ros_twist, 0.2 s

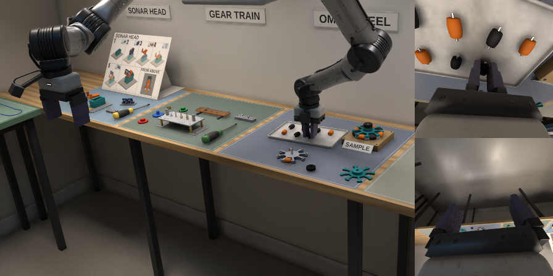R 630 -56 1204, 0 0 -100, 0 -100 0, 94. L -223 103 847, 0 0 -100, -9 100 0, 17. Base. Camera 1293 938 1600, -69 -60 -39, -61 78 -11

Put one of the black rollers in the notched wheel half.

right_twist: {linear: {x: 0.000, y: 0.000, z: 0.000}, angular: {x: 0.00, y: 0.00, z: 0.00}}
right_gripper: {position: 0.094}
left_twist: {linear: {x: 0.033, y: 0.012, z: 0.093}, angular: {x: -0.09, y: 0.04, z: -0.24}}
left_gripper: {position: 0.012}
cmd_vel: {linear: {x: 0.000, y: 0.000}, angular: {z: 0.00}}
